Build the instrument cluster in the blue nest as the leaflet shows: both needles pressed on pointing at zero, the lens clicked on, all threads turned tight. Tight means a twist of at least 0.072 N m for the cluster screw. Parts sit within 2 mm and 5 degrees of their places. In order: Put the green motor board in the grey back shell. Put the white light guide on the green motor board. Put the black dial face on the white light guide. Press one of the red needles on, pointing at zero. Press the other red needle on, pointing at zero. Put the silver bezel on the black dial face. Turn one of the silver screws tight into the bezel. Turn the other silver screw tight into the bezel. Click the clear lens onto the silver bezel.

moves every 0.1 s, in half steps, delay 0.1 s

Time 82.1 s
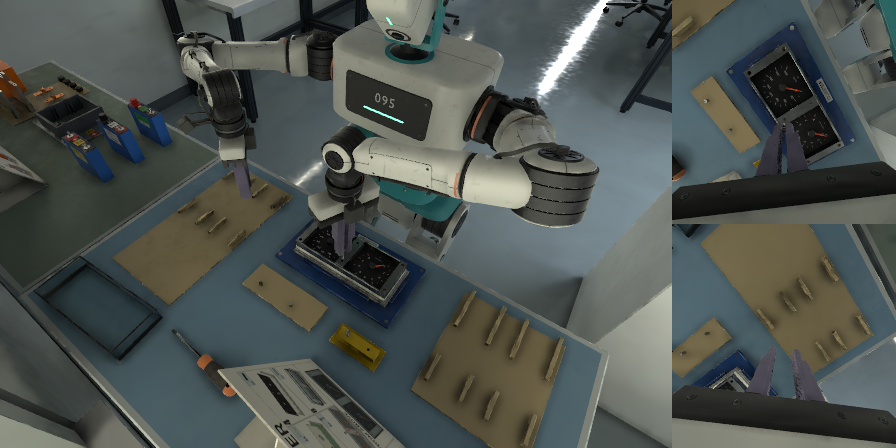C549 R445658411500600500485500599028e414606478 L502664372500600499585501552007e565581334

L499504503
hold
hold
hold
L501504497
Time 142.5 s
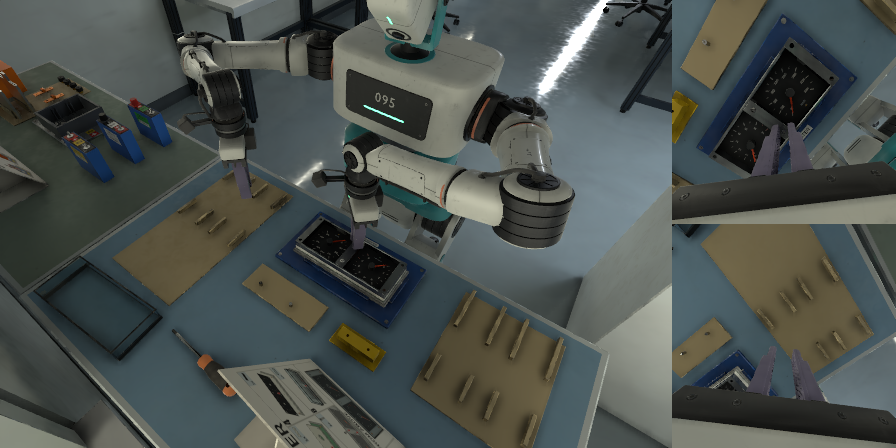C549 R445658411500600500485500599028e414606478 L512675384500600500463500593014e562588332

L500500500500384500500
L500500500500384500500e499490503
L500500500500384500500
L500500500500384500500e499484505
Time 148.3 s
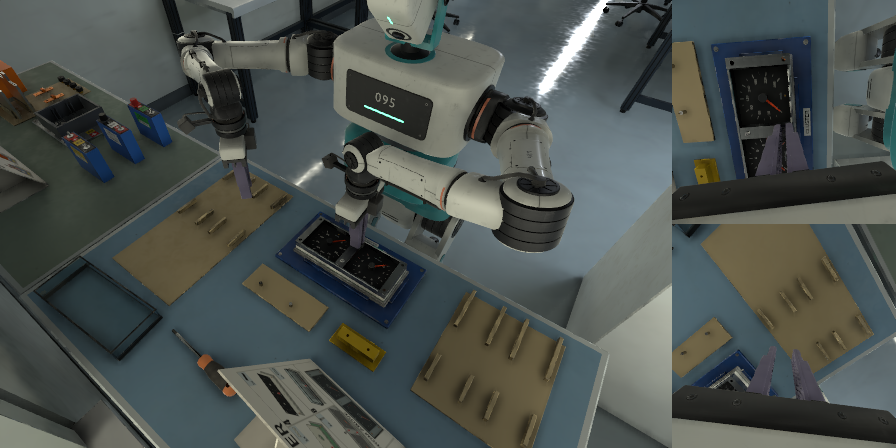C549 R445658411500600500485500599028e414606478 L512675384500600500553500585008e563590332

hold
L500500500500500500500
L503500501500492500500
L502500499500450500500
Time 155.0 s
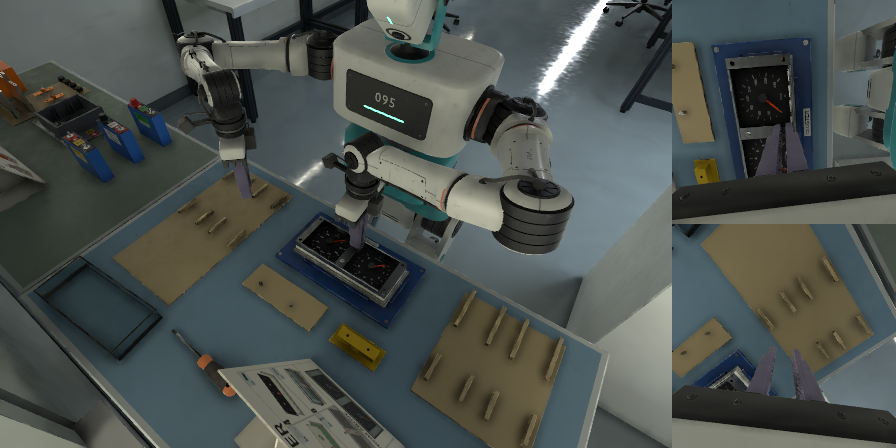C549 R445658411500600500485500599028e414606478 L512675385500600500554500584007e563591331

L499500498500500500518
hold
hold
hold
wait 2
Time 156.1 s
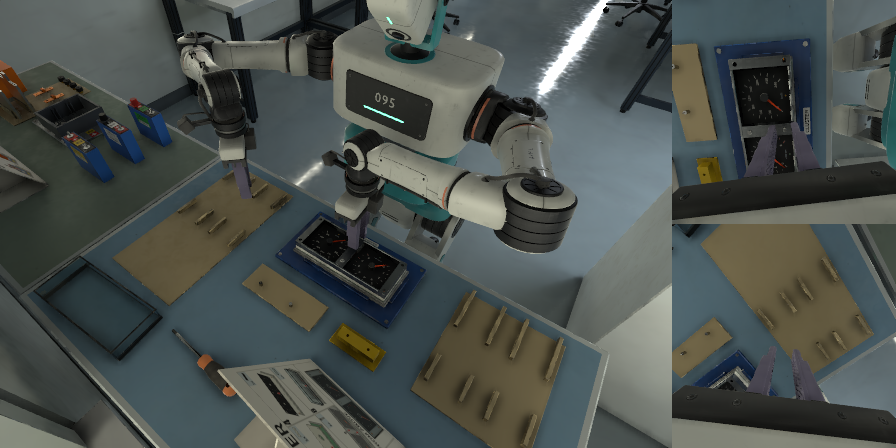C549 R445658411500600500485500599028e414606478 L512669384500600500554500584025e564588332

L503426498500496500500e519456508
L513428483500482500500
L528438460499468498500
L545464436500448500500
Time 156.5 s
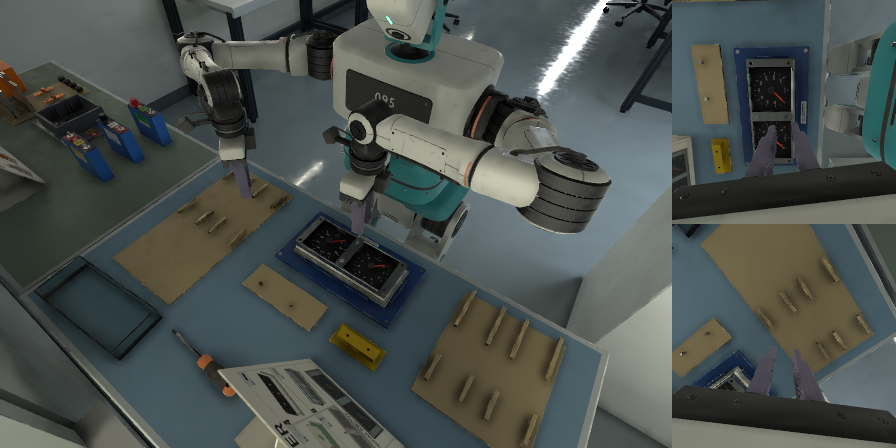C549 R445658411500600500485500599028e414606478 L514655381499600500545500589025e569582332

L557488417500432500500
L567500409499426498500e614510495
L567500409499424498500e610512504
L565500410499424498500e604520510
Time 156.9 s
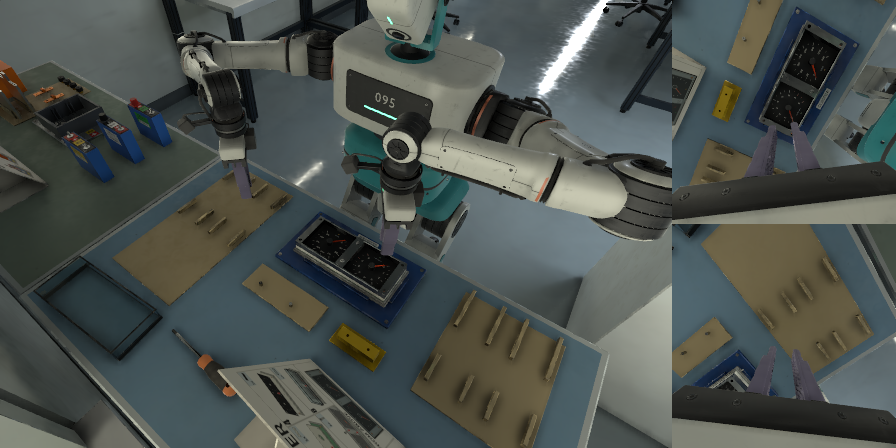C549 R445658411500600500485500599028e414606478 L528652360499600500488500599025e598583331

L563502411499426498500e593524515
L557502420499434498500e577524517
L548502432499446498500e559520516
L532512455499466498500
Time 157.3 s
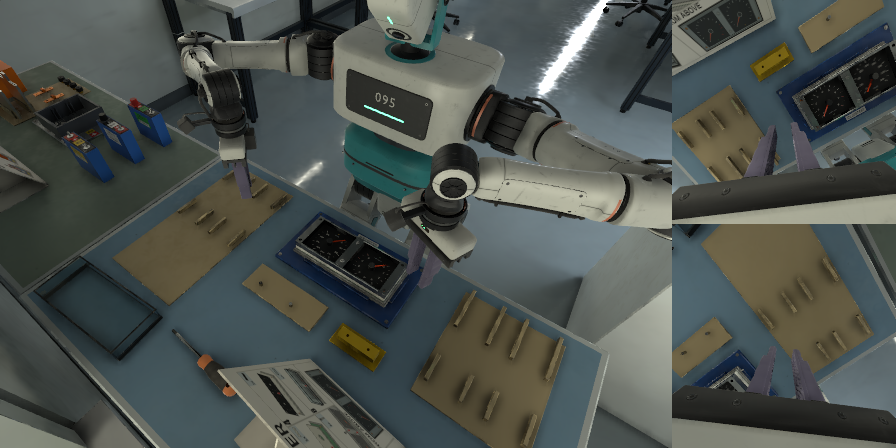C549 R445658411500600500485500599028e414606478 L541653343499600500441499581025e616589334

L514520477499482498500
L505516492
hold
hold
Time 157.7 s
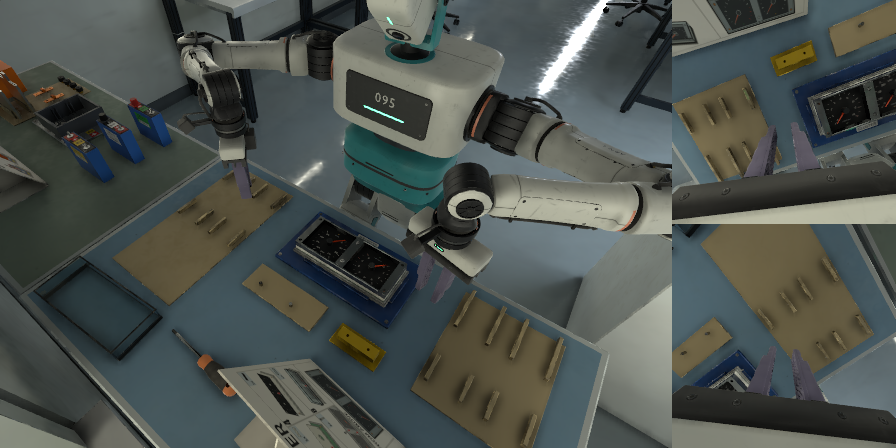C549 R445658411500600500485500599028e414606478 L543655340500600500435500576025e618590334

hold
B500500503
B500500512
B500500525
L502500499 B500500537
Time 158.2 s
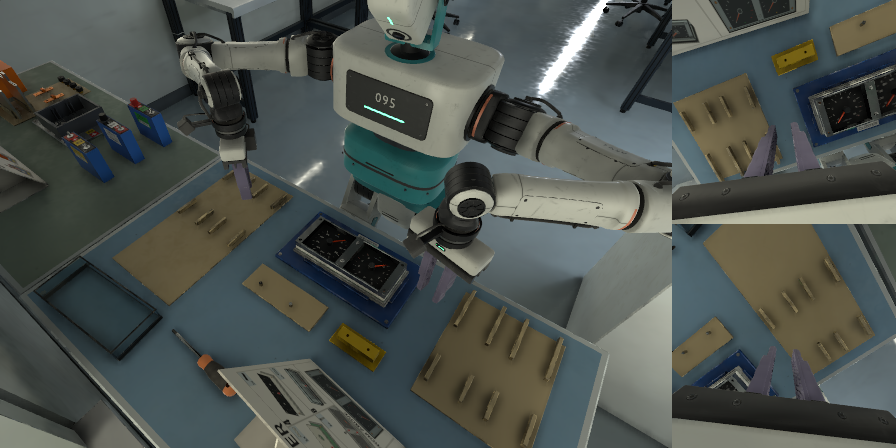C549 R446658409500600500483500599028e413606473 L546655340500600500433500574025e622590337

R502500499 B500500548
R501500497 B500500557
B500500565
L502500499500498500500 B500500570
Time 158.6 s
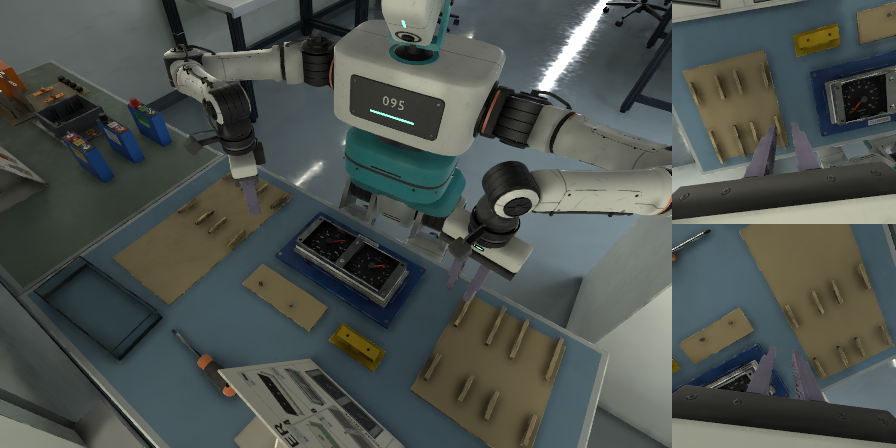C549 R454658393500600500467500595028e412606449 L563655341500600500422500563025e641590352

B500500573
B500500573
B500500572
B500500568
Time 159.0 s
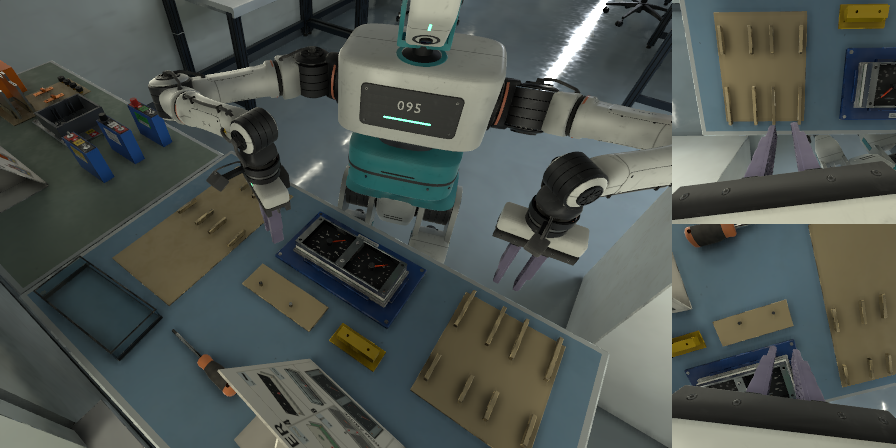C549 R470658374500600500447500585028e415606419 L588655347500600500410500543025e661590376

B500500561
B500500553
B500500543
L498500500 B500500531
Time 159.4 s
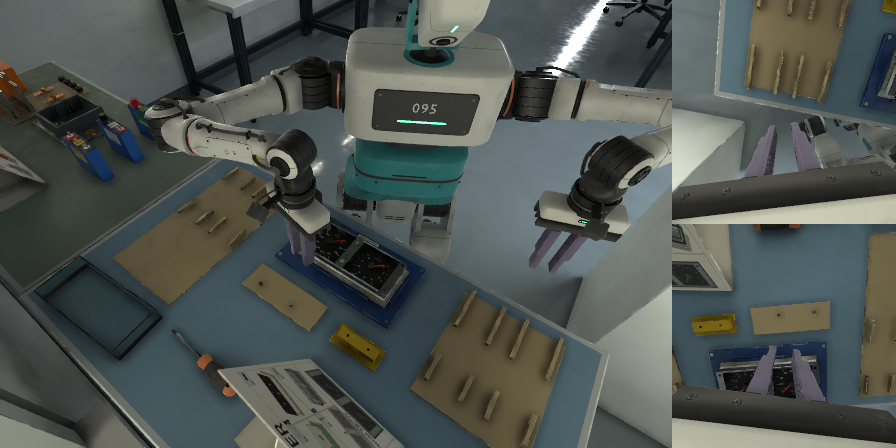C549 R485658361500600500432500574028e423606397 L606655357500600500403500526025e672590396

B500500519
R498500502
L498500500500502500500
hold
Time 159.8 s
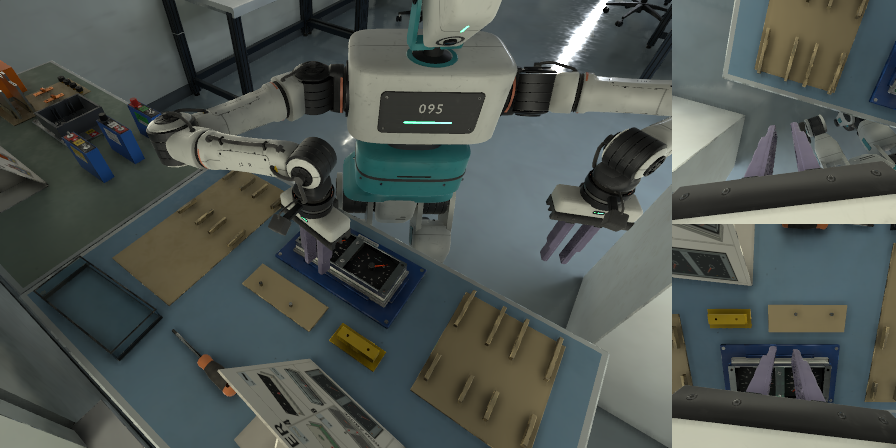C549 R489658358500600500429500570028e424606393 L610655360500600500402500521025e674590400

hold
hold
R476502498500508500540
R448504497500516500540
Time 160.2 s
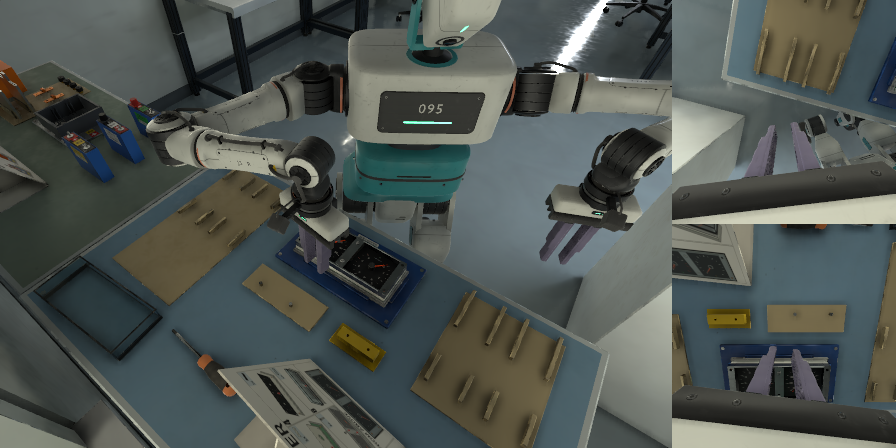C549 R489658358500600500430500571028e423606395 L610655359500600500402500522025e673590400

R420506494500524500540
R398508491500532500540
R388508490500536500540
R386508490500538500540
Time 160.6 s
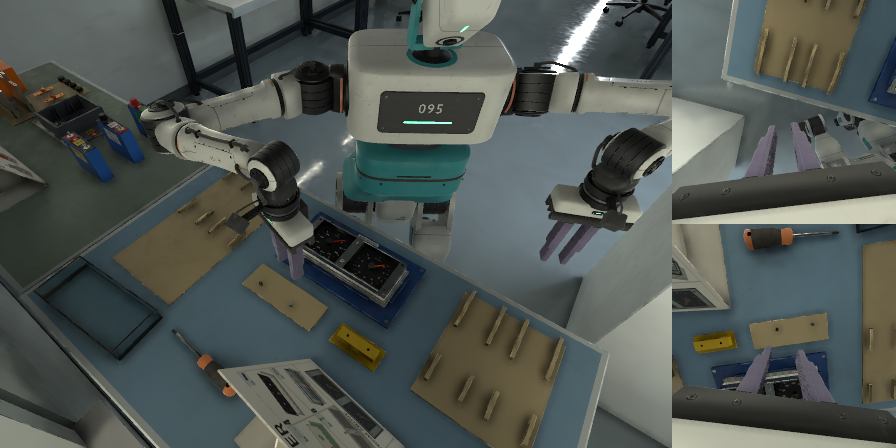C549 R469660357501600500446500584064e415607410 L610655360500600500402500522025e673590400

R384508490500538502540
R384508490500536502540
R384508490500536502524
R384508490500536502500
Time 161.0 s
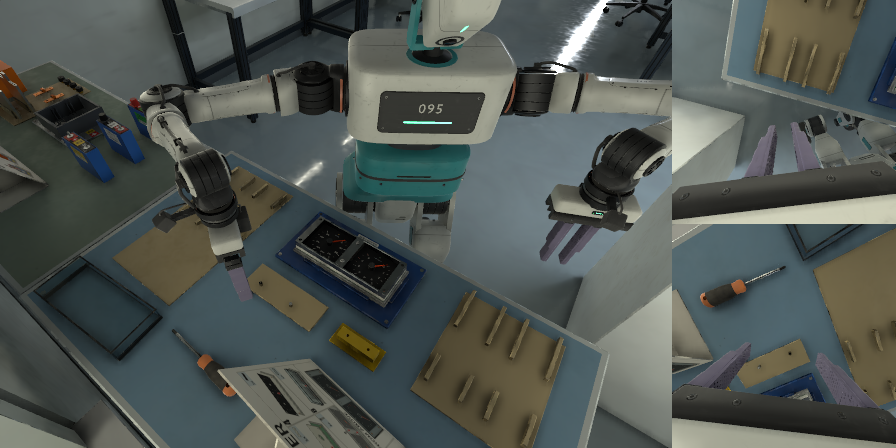C549 R447661355501600500469500595123e411607420 L610655360500600500402500522025e674590400

R387508488500536502500
R387508488500538502500
R384508490500536502500
R384508490500536502500
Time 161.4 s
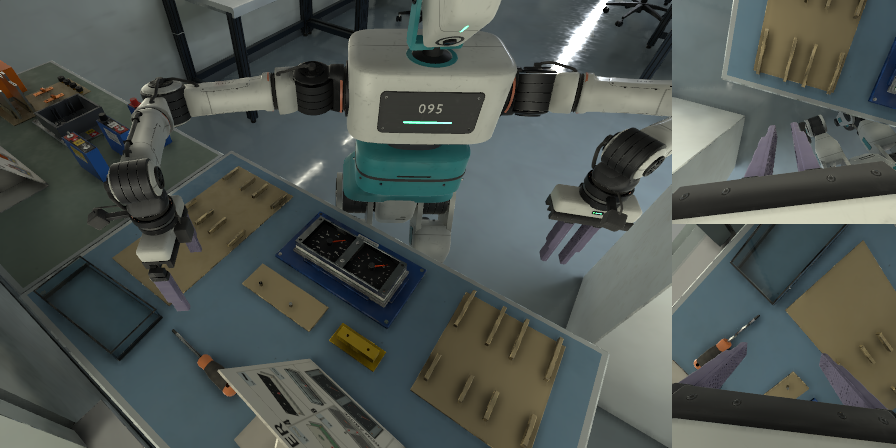C549 R421663353501600500497500600128e410607426 L610655360500600500402500522025e674590400

R385508488500536502500
R387510488500536502500e504496476 Le500500500
R387510488500536502500e507494467
R387506486498536502500
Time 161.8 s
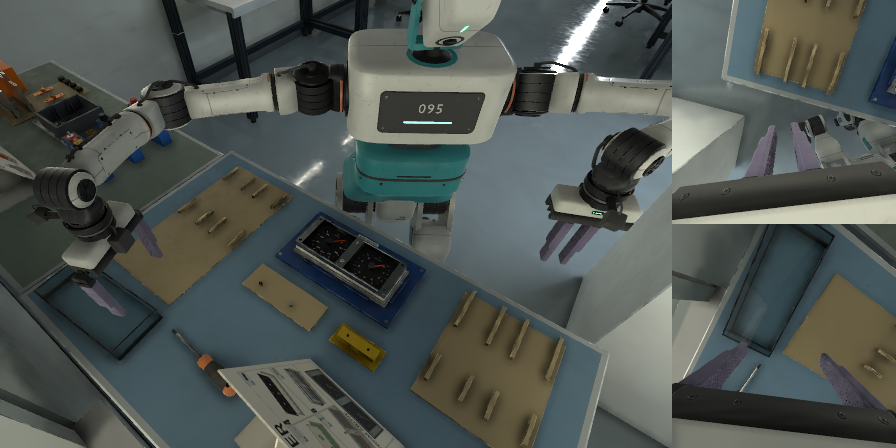C549 R392665351501600501528499596128e411607421 L610655360500600500402500522025e674590400

R399508487498532502500
R415508489500528504500
R445514490500518504500
R473520493500508504500
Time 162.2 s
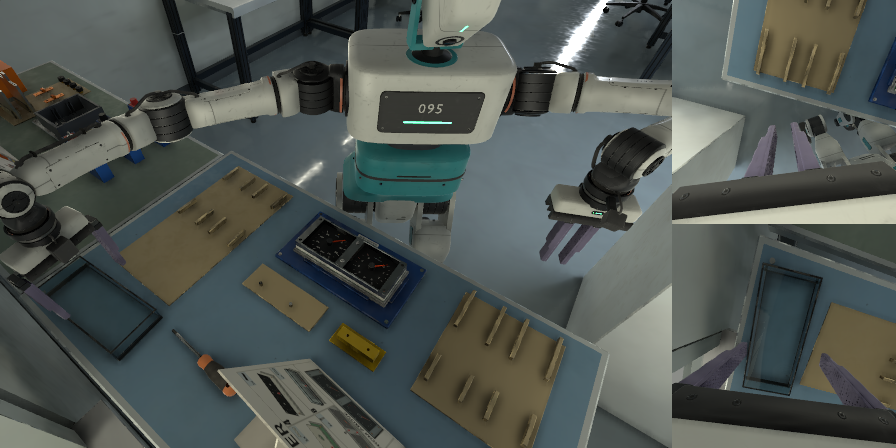C549 R371667350502600500550499586128e416607408 L610655359500600500402500522025e673590400

R488514495
hold
hold
hold
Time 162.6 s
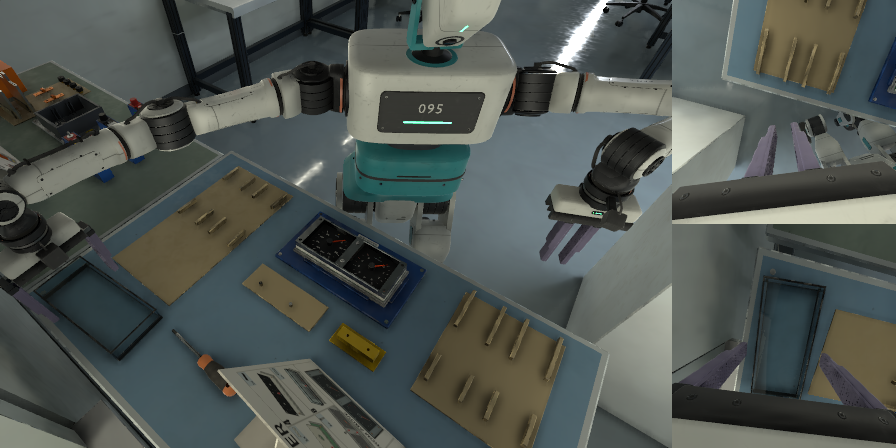C549 R369670349500600500552500586128e416607406 L610655360500600500402500522025e673590400

R504518498500502502500
R506534497
R504536496
R502530498498500500500
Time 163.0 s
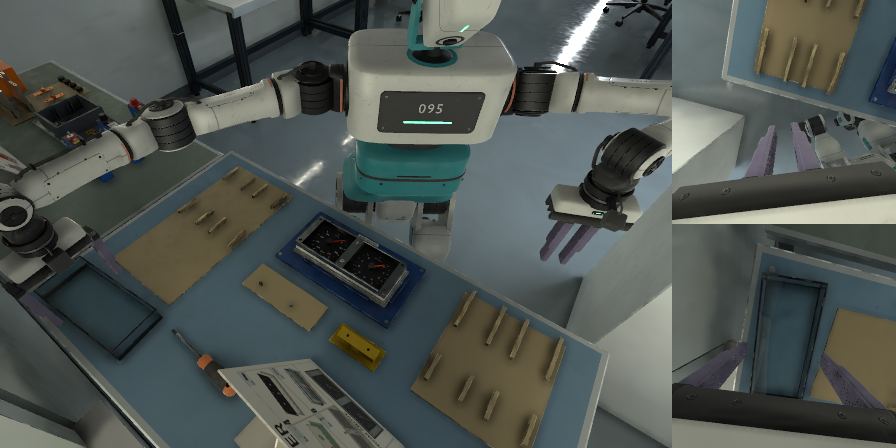C549 R369675349499600500553500585128e416610408 L610655360500600500402500522025e673590400

R500528500
R500526500
R500524498
R500522500
